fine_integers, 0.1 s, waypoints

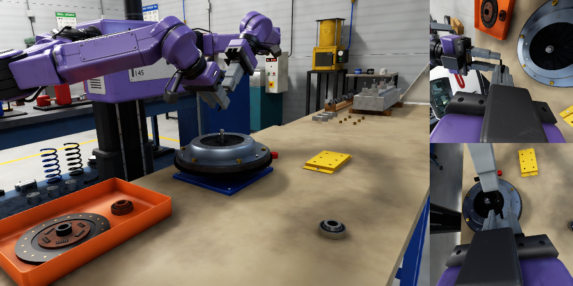R 474 -73 241, -6 70 -71, 100 9 0, 26. L 461 -17 275, 5 -70 -71, -6 71 -70, 5. Base. Camera 994 -668 361, -65 71 -28, 75 66 -5
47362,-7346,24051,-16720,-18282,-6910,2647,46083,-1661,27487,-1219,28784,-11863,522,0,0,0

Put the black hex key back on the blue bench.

47246,-6893,23540,-16730,-18271,-6933,2647,46038,-1779,27472,-1205,28803,-11843,0,-9,0,-2
